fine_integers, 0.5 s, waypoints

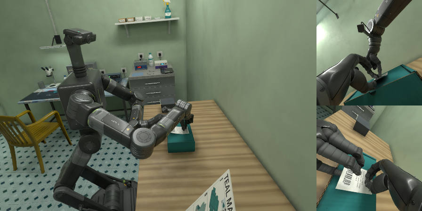R 519 -108 933, 1 1 -100, 43 90 1, 5, tips 16 39 122, 23 58 123, 6 59 123, -10 41 59, -21 40 53. L 443 -97 959, 87 -16 -47, -47 2 -88, 42, tips 15 -16 124, 23 -73 125, 6 -73 125, -10 -40 66, -22 -39 59. Base. Camera 255 -999 1548, 12 89 -44, 98 -17 -8
51918,-10837,93326,6839,30588,133,459,1624,3888,12160,2277,5788,12317,613,5907,12300,-956,4079,5904,-2116,4039,5341,44303,-9673,95916,-15011,16869,-10746,4219,1530,-1616,12368,2324,-7346,12528,642,-7326,12519,-974,-4012,6589,-2162,-3856,5946,0,0,0

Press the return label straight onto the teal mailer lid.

51806,-10977,92591,6836,30652,-12,1667,1516,3111,12370,2364,6212,12485,661,6317,12475,-955,4089,6352,-2133,3947,5699,42723,-9333,95895,-15029,16877,-10732,3810,1460,-2021,12447,2320,-7353,12526,646,-7333,12515,-977,-3982,6531,-2128,-3870,5893,1,-9,-2
